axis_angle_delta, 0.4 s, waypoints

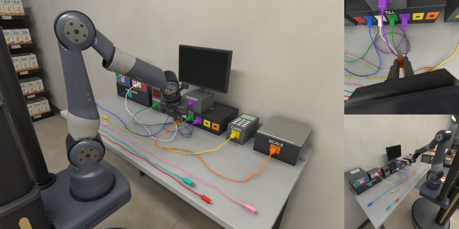R 454 -74 121, 44 16 -88, 31 -95 -1, 15. Base. Camera -187 -618 551, 67 60 -44, 67 -74 0

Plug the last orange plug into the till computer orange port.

position: 12.8 -9.2 0.5; rotation: 0.00 0.00 -1.00 18.4; gripper: 0.0
base: 0.0 0.0 0.0
